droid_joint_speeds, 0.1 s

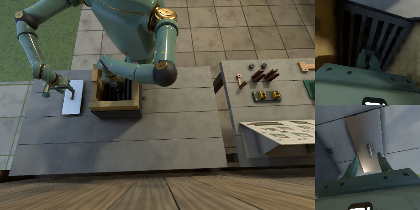R joints 98 31 -94 89 -125 99 -4, 561 -152 816, 0 1 -100, 52 -85 -1, 55. L joints 118 31 -114 126 114 -82 -34, 404 109 847, 1 0 -100, -51 86 -1, 12. Torso joints 220. Base. Camera 657 497 1645, -31 -16 -94, -47 88 0

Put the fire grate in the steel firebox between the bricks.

[0.01, 0.02, 0.00, 0.05, -0.01, 0.01, 0.03, 0.50, -0.12, -0.03, -0.04, 0.01, -0.18, 0.04, 0.07, 1.00, -0.002, 0.000, 0.000, 0.00]
